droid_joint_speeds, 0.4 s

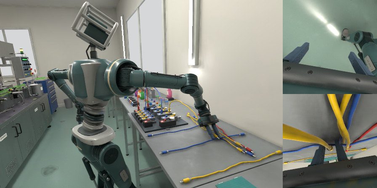R joints 80 46 -122 62 74 -86 -36, 441 -524 868, -34 -59 -73, 87 -50 -1, 28. L joints 73 104 -146 127 -150 36 -127, 89 404 791, 0 -2 -100, 0 -100 2, 110. Torso joints 473. Base. Camera -429 -783 1332, 70 67 -22, 68 -73 -6

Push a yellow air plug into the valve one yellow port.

[-0.01, -0.01, 0.00, -0.02, 0.00, 0.01, 0.00, 0.74, 0.00, 0.00, 0.00, 0.00, 0.00, 0.00, 0.00, 0.00, 0.000, 0.000, 0.000, 0.000]
